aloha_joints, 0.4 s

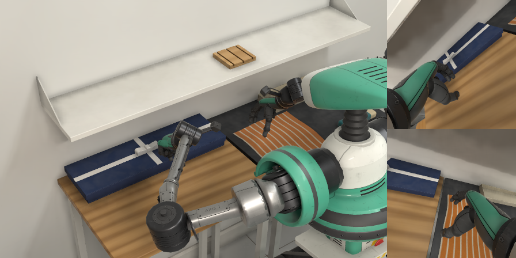R joints 115 49 -118 114 -122 52 -79, 534 -106 901, 0 34 -94, 97 -24 -9, 81, tips 15 -2 124, 24 95 125, 6 95 125, -10 40 66, -21 39 60. L joints 57 70 -50 122 53 -68 44, 508 246 924, 3 0 -100, -99 10 -3, 36, tips 15 -21 124, 23 -72 125, 6 -72 126, -10 -41 66, -22 -39 60. Torso joints 228. Base. Camera -701 983 2119, 67 -44 -60, -55 -83 0
[0.999, 1.226, -0.878, 2.130, 0.930, -1.190, 0.776, 0.37, 0.015, -0.021, 0.124, 0.023, -0.072, 0.125, 0.006, -0.072, 0.126, -0.010, -0.041, 0.066, -0.022, -0.039, 0.060, 2.000, 0.850, -2.065, 1.997, -2.130, 0.901, -1.376, 0.85, 0.015, -0.002, 0.124, 0.024, 0.095, 0.125, 0.006, 0.095, 0.125, -0.010, 0.040, 0.066, -0.021, 0.039, 0.060, 0.228, 0.000, 0.000, 0.000]

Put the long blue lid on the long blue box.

done
